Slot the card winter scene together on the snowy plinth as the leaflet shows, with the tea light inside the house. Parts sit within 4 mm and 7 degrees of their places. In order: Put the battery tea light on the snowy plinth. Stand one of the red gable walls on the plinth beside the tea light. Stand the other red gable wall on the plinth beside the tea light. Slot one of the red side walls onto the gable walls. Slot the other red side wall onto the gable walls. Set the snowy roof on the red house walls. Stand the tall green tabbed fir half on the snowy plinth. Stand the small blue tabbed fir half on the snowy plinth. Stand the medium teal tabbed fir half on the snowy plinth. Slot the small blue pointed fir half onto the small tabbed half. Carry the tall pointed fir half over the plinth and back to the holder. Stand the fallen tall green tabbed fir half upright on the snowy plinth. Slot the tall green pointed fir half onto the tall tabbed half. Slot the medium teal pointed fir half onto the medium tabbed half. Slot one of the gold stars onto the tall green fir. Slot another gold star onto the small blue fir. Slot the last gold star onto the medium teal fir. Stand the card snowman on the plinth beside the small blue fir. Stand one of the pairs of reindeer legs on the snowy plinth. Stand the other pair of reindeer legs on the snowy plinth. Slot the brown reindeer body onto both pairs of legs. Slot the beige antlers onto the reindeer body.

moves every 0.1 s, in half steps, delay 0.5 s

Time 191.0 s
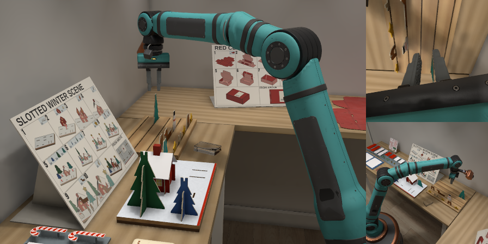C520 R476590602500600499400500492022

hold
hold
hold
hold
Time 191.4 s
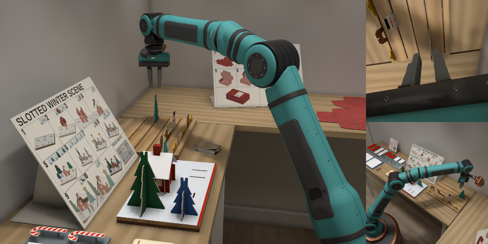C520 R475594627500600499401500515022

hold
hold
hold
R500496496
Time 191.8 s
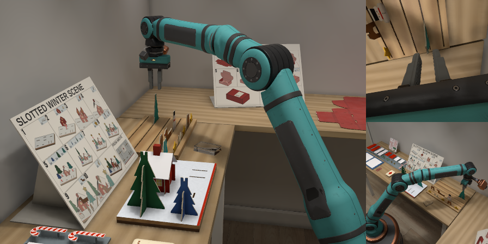C520 R475597632500600500402500520022

R498496495
hold
R500496496
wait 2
R502522496
R500546496
R500566496
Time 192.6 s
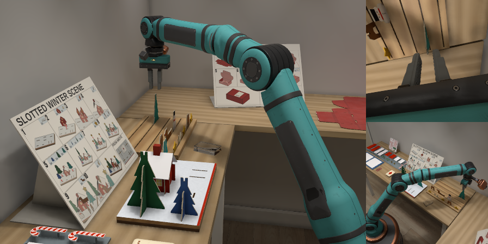C520 R475597632500600500402500520022

R500562496
R502542496
R502520496
R501504498
R501498498500500500478
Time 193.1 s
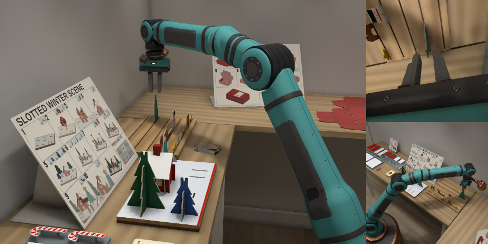C520 R475601631500600500402500520022

hold
hold
hold
hold
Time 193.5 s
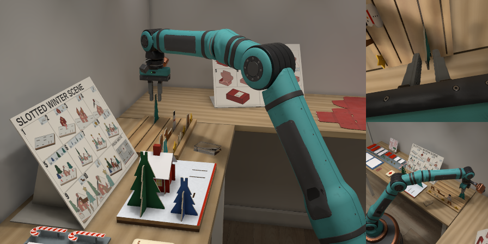C520 R475608631500600500402500520022

hold
R501472494
R502446488500496500500
R505420462500486500500
R508416434500474500500
R509428407500462500500
R512444393500456500500
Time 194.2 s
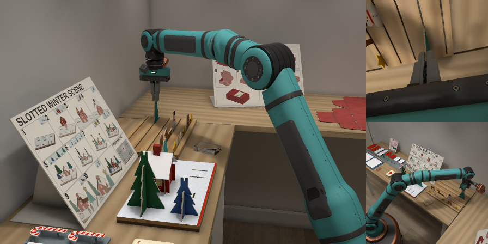C520 R475608631500600500402500520003

R512462389500454500500
R512472389500454500500
R512474389500454500500
R512476389500454500500
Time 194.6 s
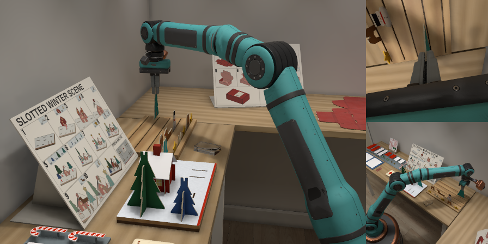C520 R476599627500600500401500514003

R513474387500454500500
R511476386500454500500
R513476387500454500500
R513476387499454502500
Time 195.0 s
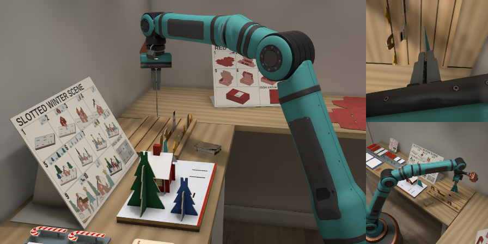C520 R478592612500600500400500492003

R513476387499454502500
R513476387499452502500
R513476387498454499500
R512476389498454499500
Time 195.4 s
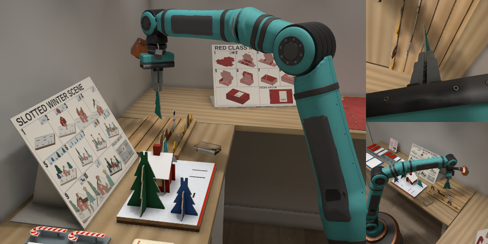C520 R480588591500600500407500462003

R512478389498454499500
R512480389500454500500
R513482387500454500500
R513482387499454502500
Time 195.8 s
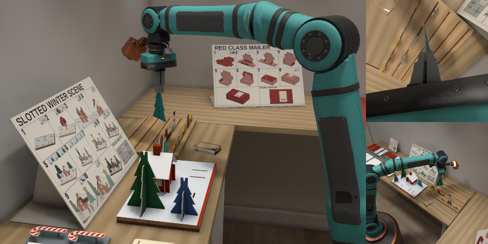C520 R482584573500600500421500439003

R513488387497454501500
R511492390497454501500
R512504402500458500500
R509514416500466500500
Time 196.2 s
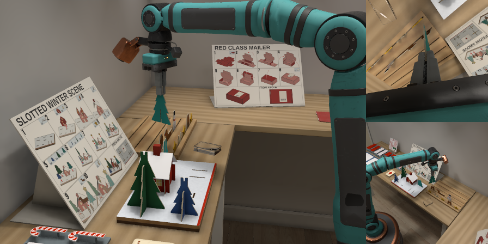C520 R485581554500600500441500420003

R507514445500478500500
hold
hold
hold
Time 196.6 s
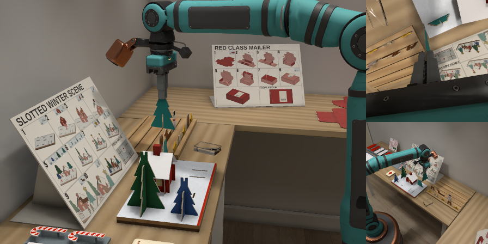C520 R487579538500600500461500408003

hold
hold
R503498499
R504498502
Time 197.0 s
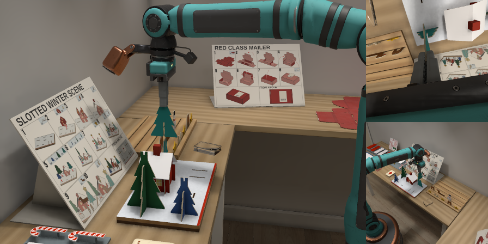C520 R488581525500600500479500402003

hold
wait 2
R501498498
hold
hold
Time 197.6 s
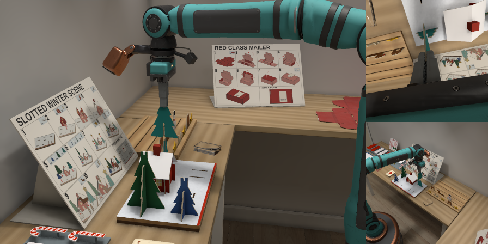C520 R488581525500600500479500402003

R504504497500498500500
R504512497
R504518497
R501522498
R501530498
R501542498
R501554498
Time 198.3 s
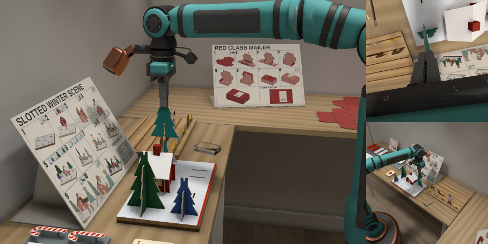C520 R488582525500600500480500402003

R501562498
R500566500
R500566500
R503562499
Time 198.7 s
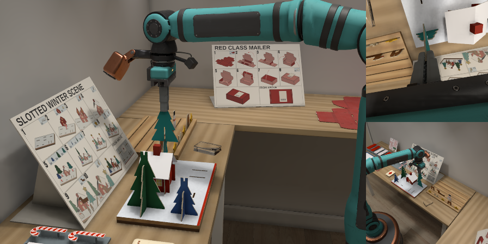C520 R488585525500600500480500402003

R503554499
R503534499
hold
R501502498
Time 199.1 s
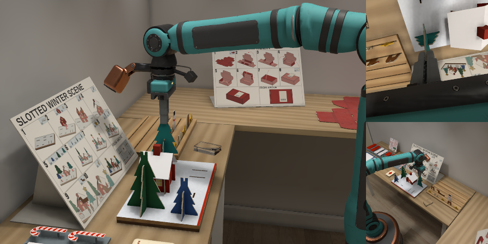C520 R488595525500600500480500402003

hold
hold
R501498498498500499519
hold
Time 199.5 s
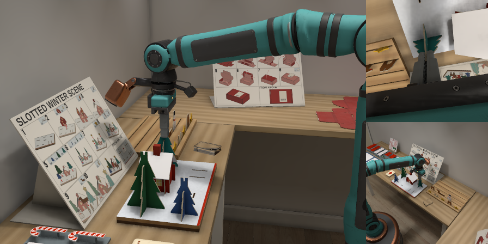C520 R488604525500600500480500402003

hold
hold
hold
hold
R504470502501502503500
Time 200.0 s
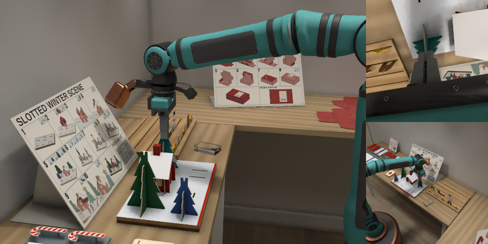C520 R488606525500600500480500402003

R503444506501508503500
R506424514502522501500
R506428523500534500500
R506448531500544500500
R509468534500548500500
R512488533500550500500
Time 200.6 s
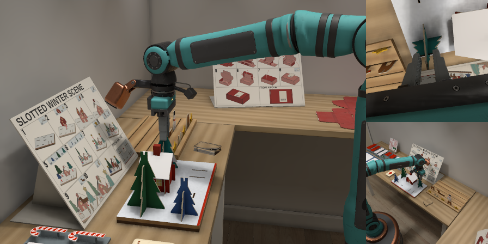C520 R488605525501600499480499402022

R510500532500550500500
R510510532500550500500
R509516534501548498500
R509520534501548498500
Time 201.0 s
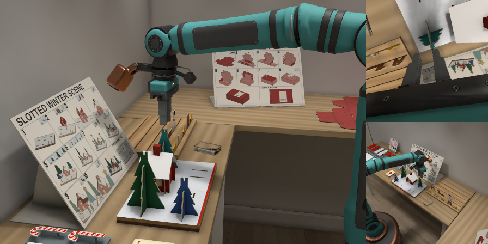C520 R489595528500600500468500405022

R510522532501548498500
R510526532500550500500
R510526532502550501500
R508528532502548501500
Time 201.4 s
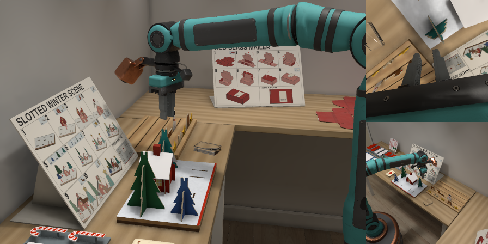C520 R490593534500600499439499421022

R510530532502548501500
R510530532500548500500
R510532532500550500500
R507532533501548498500
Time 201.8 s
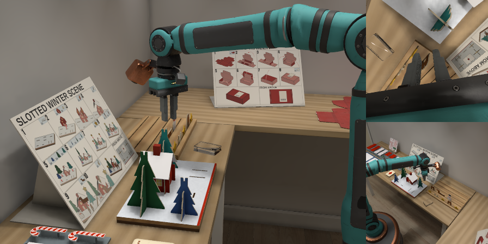C520 R491597540500600499419500441022

R510534532501548498500
R509534534501548498500
R510536532500548500500
R509542530500548500500
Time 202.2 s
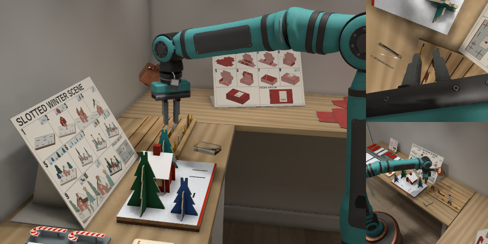C520 R493602546499600500406499466022

R508546527500542500500
R506534519502530501500
hold
hold
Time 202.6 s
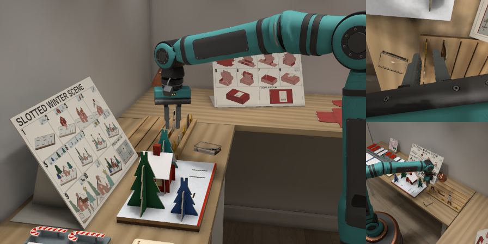C520 R494608551500600500400500494022

hold
R501498498
hold
hold
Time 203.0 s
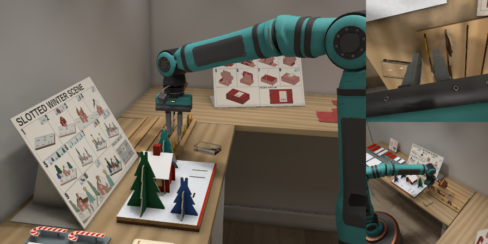C520 R495615556500600499401500517022

R502518496
R502536496499498497500
R502550496
R501548498
R501532498
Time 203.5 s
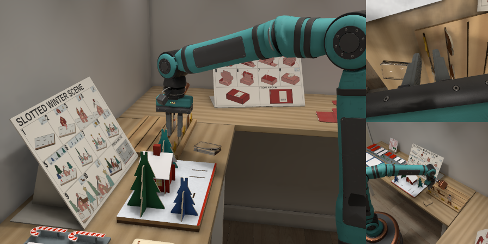C520 R495616557499600500402499521022

hold
hold
R501498498502500501478
R501498498
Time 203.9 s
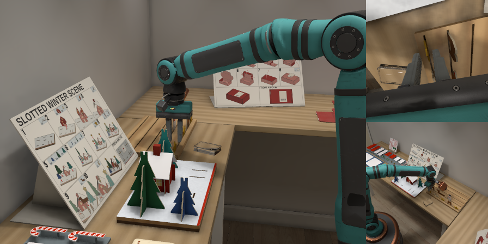C520 R495622557501600500402501520022

hold
hold
hold
hold
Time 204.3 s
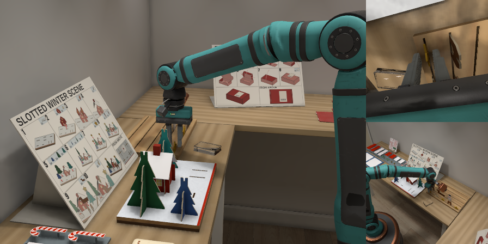C520 R495625557501600500402501520021

R501472498
R500442496
R499406488
R497384476
R492376455
R487380436
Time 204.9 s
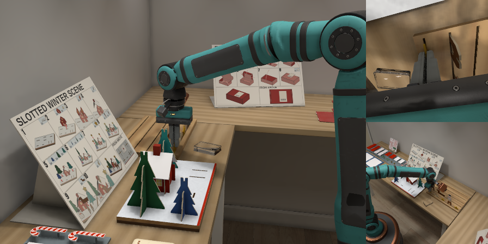C520 R495625557500600500402500520003

R485394415
R481406399
R478422388
R478432381
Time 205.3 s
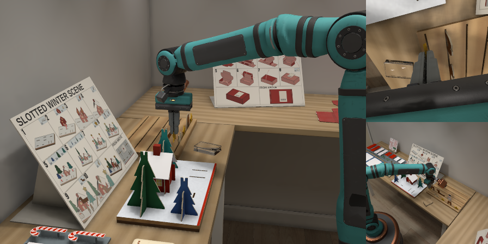C520 R495611555500600500402500520003

R476444376
R476450371
R475458369
R473464368
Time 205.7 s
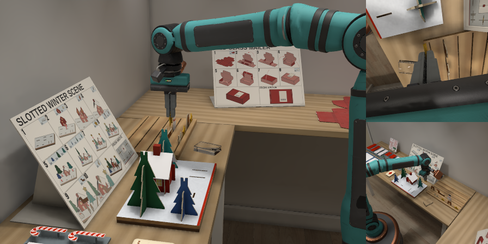C520 R492593541500600501402500520003

R473468368
R473472368
R474476366
R473482365
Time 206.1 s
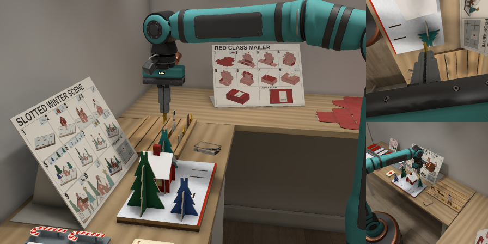C520 R488584520501600501402500520002

R474490363
R474502370
R481522392
R486538420
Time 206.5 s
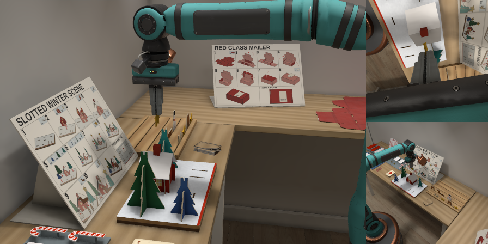C520 R484579499501600501402500520002

R492536455
hold
hold
R503498499
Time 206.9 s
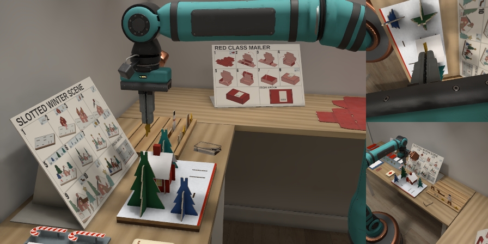C520 R480578476501600501402500520002

hold
hold
R503504499
R503510499
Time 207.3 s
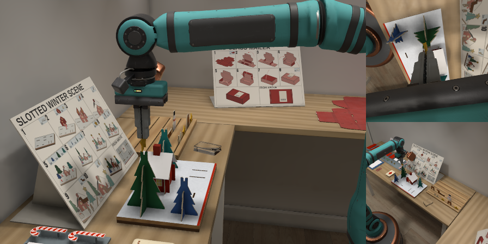C520 R478583469501600501402500520002

R503516499
R503518499
R502522501
R502526501
R504526502
R503524499
